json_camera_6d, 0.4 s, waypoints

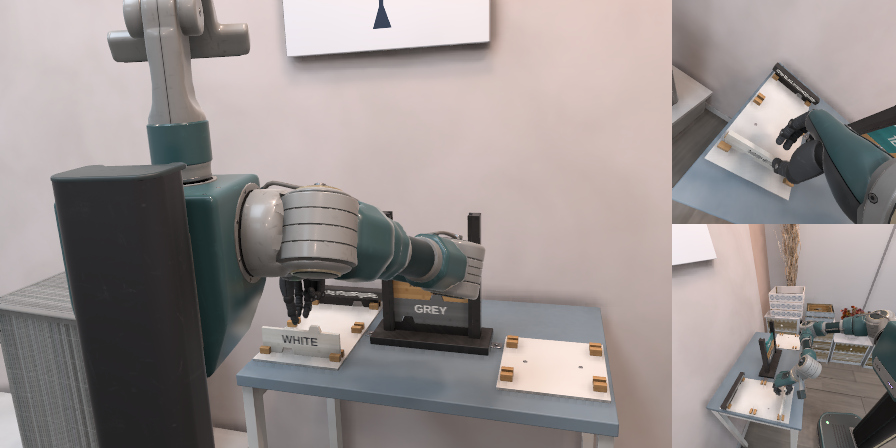R -77 186 1236, 6 97 25, 34 -25 91, 20, tips 15 29 124, 23 65 125, 6 64 125, -10 40 66, -21 39 60. Base. Camera 1371, -6 -97 -24
{"arm": {"position": [-0.077, 0.186, 1.236], "rotation": [-0.939, -0.034, 0.341, 0.338, -0.253, 0.906], "gripper": 0.020, "thumb": [0.015, 0.029, 0.124], "index": [0.023, 0.065, 0.125], "middle": [0.006, 0.064, 0.125], "ring": [-0.010, 0.040, 0.066], "little": [-0.021, 0.039, 0.060]}, "base": [0.000, 0.000, 0.000]}

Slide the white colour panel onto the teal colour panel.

{"arm": {"position": [-0.074, 0.223, 1.244], "rotation": [-0.939, -0.034, 0.342, 0.339, -0.253, 0.906], "gripper": 0.008, "thumb": [0.015, 0.033, 0.124], "index": [0.023, 0.057, 0.125], "middle": [0.006, 0.056, 0.125], "ring": [-0.010, 0.040, 0.066], "little": [-0.021, 0.039, 0.060]}, "base": [0.000, 0.000, 0.000]}
